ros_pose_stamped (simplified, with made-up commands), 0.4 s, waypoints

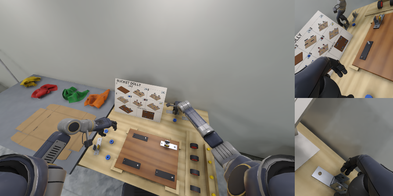R 597 -243 40, 0 1 -100, 98 -18 0, 51, tips 15 14 124, 24 80 125, 6 80 126, -10 40 66, -21 39 60. L 360 239 152, 0 0 -100, -64 76 0, 51, tips 15 -14 124, 24 -80 126, 7 -80 125, -10 -40 66, -21 -39 59. Base. Head 0 49. Camera 111 1 758, 66 0 -75, 0 -100 0
right_pose: {position: {x: 0.5968, y: -0.2430, z: 0.0397}, orientation: {x: -0.767, y: -0.641, z: -0.002, w: 0.002}}
right_gripper: {position: 0.0507}
right_thumb: {thumb_x: 0.0150, thumb_y: 0.0140, thumb_z: 0.1243}
right_index: {index_x: 0.0238, index_y: 0.0797, index_z: 0.1252}
right_middle: {middle_x: 0.0059, middle_y: 0.0796, middle_z: 0.1256}
right_ring: {ring_x: -0.0099, ring_y: 0.0403, ring_z: 0.0664}
right_little: {little_x: -0.0209, little_y: 0.0391, little_z: 0.0597}
left_pose: {position: {x: 0.3599, y: 0.2393, z: 0.1522}, orientation: {x: -0.343, y: 0.939, z: 0.001, w: 0.001}}
left_gripper: {position: 0.0511}
left_thumb: {thumb_x: 0.0152, thumb_y: -0.0135, thumb_z: 0.1243}
left_index: {index_x: 0.0236, index_y: -0.0795, index_z: 0.1256}
left_middle: {middle_x: 0.0066, middle_y: -0.0797, middle_z: 0.1253}
left_ring: {ring_x: -0.0097, ring_y: -0.0404, ring_z: 0.0661}
left_little: {little_x: -0.0210, little_y: -0.0394, little_z: 0.0594}
base: {forward: 0.0000, left: 0.0000, turn_left: 0.000}
head: {pan: 0.002, tilt: 0.850}

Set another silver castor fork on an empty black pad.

right_pose: {position: {x: 0.5958, y: -0.2426, z: 0.0378}, orientation: {x: -0.767, y: -0.642, z: -0.002, w: 0.002}}
right_gripper: {position: 0.0344}
right_thumb: {thumb_x: 0.0151, thumb_y: 0.0218, thumb_z: 0.1244}
right_index: {index_x: 0.0238, index_y: 0.0710, index_z: 0.1253}
right_middle: {middle_x: 0.0059, middle_y: 0.0693, middle_z: 0.1256}
right_ring: {ring_x: -0.0099, ring_y: 0.0404, ring_z: 0.0658}
right_little: {little_x: -0.0214, little_y: 0.0388, little_z: 0.0589}
left_gripper: {position: 0.0513}
left_thumb: {thumb_x: 0.0153, thumb_y: -0.0136, thumb_z: 0.1243}
left_index: {index_x: 0.0236, index_y: -0.0792, index_z: 0.1256}
left_middle: {middle_x: 0.0067, middle_y: -0.0798, middle_z: 0.1253}
left_ring: {ring_x: -0.0097, ring_y: -0.0403, ring_z: 0.0653}
left_little: {little_x: -0.0214, little_y: -0.0397, little_z: 0.0590}
base: {forward: 0.0001, left: 0.0000, turn_left: 0.000}
head: {pan: 0.000, tilt: 0.849}
